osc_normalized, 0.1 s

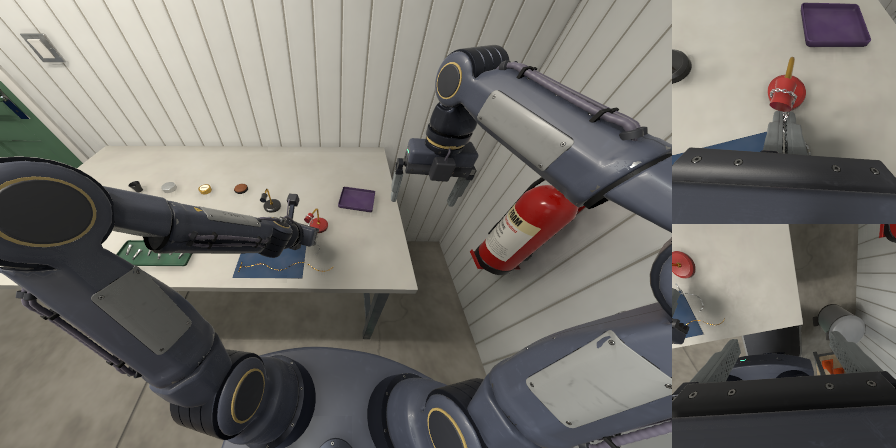R 425 -133 272, 0 0 -100, 0 -100 0, 110. L 478 147 57, 69 -15 -71, -22 -98 0, 3. Camera 49 9 600, 65 8 -76, 12 -99 0

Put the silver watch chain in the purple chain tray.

[0.000, 0.000, 0.000, 0.000, 0.000, 0.000, -1.00, -0.040, 0.012, 0.064, 0.000, 0.000, 0.000, 1.00]
